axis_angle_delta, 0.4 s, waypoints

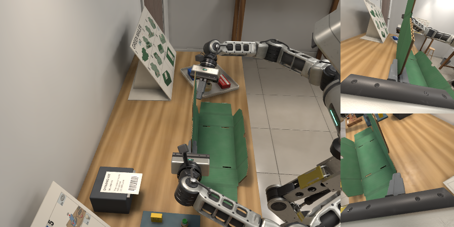R 549 -206 936, 21 72 -66, 96 -29 0, 0. L 557 97 966, 0 -99 -17, -100 0 1, 2. Base. Camera 523 795 1688, 11 -76 -64, -99 -12 -3

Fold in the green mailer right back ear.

right position: 3.0 4.3 -3.9; rotation: 0.24 -0.13 -0.96 5.4; gripper: 0.0
left position: 0.0 0.0 -0.1; rotation: 0.87 -0.48 -0.10 0.5; gripper: 0.0
base: 0.0 0.0 0.0
